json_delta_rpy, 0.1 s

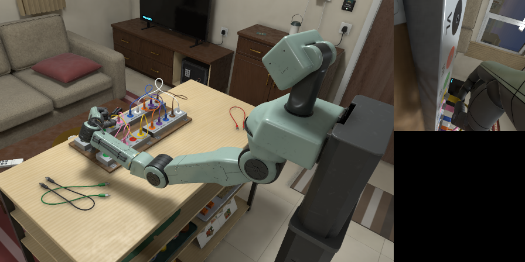R 870 -139 81, -3 -93 -37, 100 -6 6, 0, tips 22 44 128, 24 67 132, 8 53 78, -14 51 69. Base. Camera -118 680 931, 43 -69 -58, -81 -58 9

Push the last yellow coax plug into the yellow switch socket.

{"arm": {"position": {"x": -0.3, "y": 0.1, "z": -2.3}}}
